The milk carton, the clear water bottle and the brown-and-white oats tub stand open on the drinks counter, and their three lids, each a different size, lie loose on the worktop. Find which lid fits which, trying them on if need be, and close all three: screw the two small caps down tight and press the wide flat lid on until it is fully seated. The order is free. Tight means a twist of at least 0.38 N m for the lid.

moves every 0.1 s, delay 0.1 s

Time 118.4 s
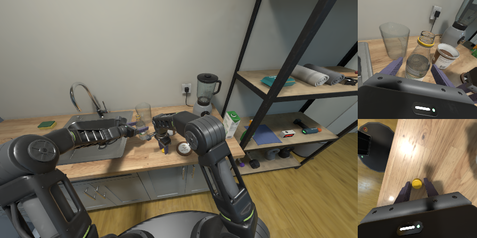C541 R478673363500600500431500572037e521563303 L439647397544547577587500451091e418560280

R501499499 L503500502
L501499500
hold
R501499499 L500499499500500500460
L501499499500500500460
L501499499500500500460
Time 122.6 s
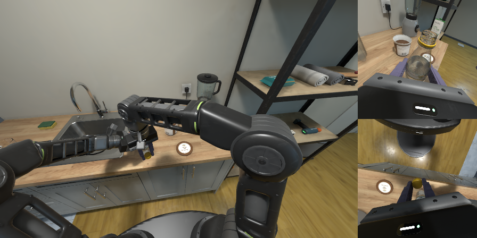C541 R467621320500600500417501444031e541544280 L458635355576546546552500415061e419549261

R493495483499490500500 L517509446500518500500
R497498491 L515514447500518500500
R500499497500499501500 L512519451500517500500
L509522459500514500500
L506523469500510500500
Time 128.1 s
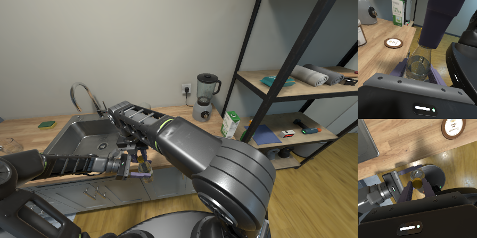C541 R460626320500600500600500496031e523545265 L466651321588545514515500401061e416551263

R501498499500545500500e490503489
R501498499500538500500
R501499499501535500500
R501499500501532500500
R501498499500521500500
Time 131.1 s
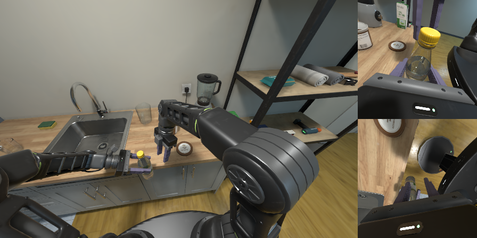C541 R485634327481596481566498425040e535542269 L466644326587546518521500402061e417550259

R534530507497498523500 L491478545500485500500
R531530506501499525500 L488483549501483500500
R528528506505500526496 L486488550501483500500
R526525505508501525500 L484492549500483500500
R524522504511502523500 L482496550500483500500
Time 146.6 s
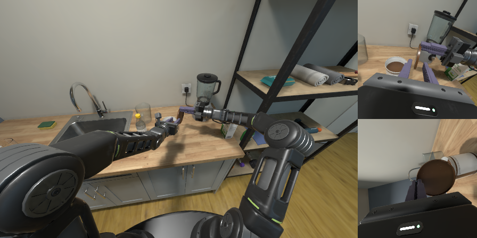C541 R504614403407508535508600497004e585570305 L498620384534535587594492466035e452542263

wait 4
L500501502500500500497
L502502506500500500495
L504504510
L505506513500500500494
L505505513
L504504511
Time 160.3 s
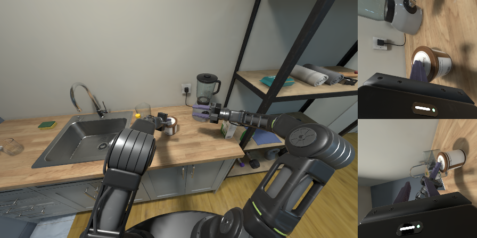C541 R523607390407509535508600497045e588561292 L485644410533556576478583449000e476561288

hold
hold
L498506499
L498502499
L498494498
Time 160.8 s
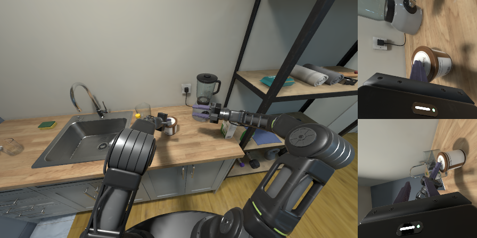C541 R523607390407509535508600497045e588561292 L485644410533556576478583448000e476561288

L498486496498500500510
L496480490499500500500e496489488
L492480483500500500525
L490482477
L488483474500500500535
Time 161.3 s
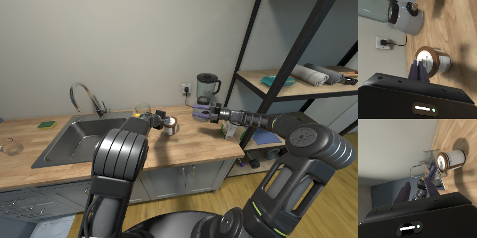C541 R523607390407509535508600497045e588561291 L483636405532557575478582447008e473555282

L489484473
L489485474500500500523
L491487479
L494491485
L496496492
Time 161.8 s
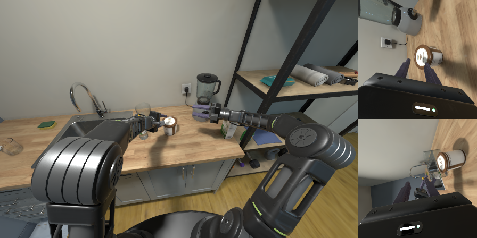C541 R523607390407509535508600497045e588561292 L478629392532557576478582447045e465546269

hold
hold
hold
hold
hold
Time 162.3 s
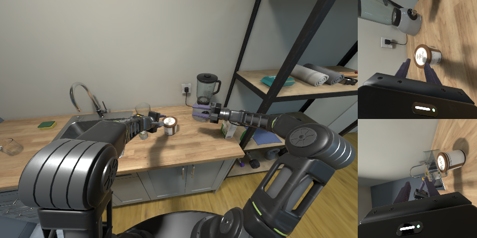C541 R523607390407509535508600496045e588561291 L478628391532557575478582447045e464545268

hold
hold
hold
hold
hold
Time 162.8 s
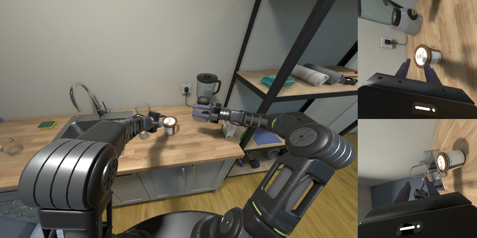C541 R523607390407509535508600496045e588561291 L478628391532557575478582447045e464545268

done
